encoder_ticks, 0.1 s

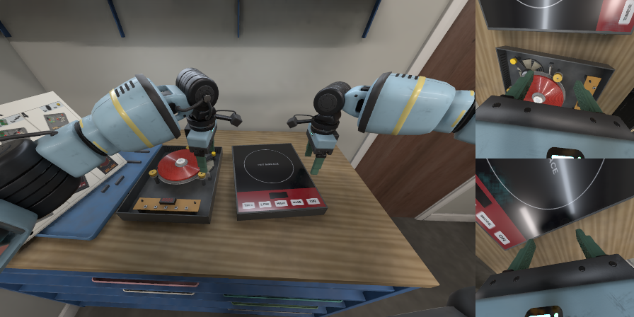R joints -44 135 68 87 102 -85 -36, 565 -306 951, -2 -4 -100, 97 -25 -1, 80. L joints 117 10 -76 75 -101 102 138, 583 33 990, 11 2 -99, -96 25 -11, 80. Torso joints 392. Base. Camera 204 -11 1304, 75 -10 -65, -13 -99 0
1551,3585,2826,3041,3212,1084,1635,80,3384,2167,1187,2897,899,3204,3617,80,392,0,0,2048

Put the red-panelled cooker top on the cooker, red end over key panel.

1547,3578,2825,3023,3205,1086,1516,80,3375,2074,1175,2757,902,3206,3665,80,392,0,0,2048
